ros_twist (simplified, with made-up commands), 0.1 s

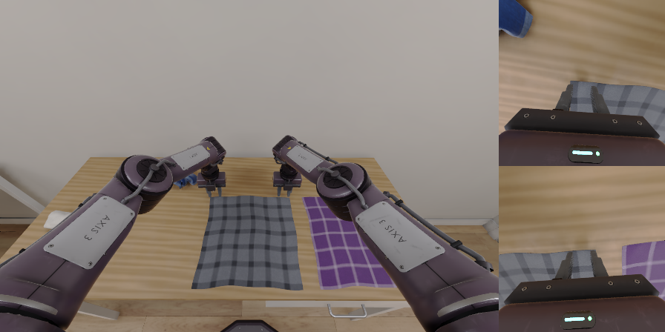R 639 -154 854, 0 0 -100, -3 -100 0, 32. L 637 152 855, -1 0 -100, 5 -100 0, 34. Base. Head 0 45. Camera 141 0 1534, 70 0 -71, 0 -100 0

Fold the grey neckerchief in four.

right_twist: {linear: {x: 0.006, y: -0.001, z: -0.007}, angular: {x: 0.00, y: -0.01, z: 0.07}}
right_gripper: {position: 0.032}
left_twist: {linear: {x: 0.012, y: -0.007, z: -0.008}, angular: {x: 0.00, y: 0.03, z: -0.12}}
left_gripper: {position: 0.034}
cmd_vel: {linear: {x: 0.000, y: 0.000}, angular: {z: 0.00}}
head: {pan: 0.00, tilt: 0.00}
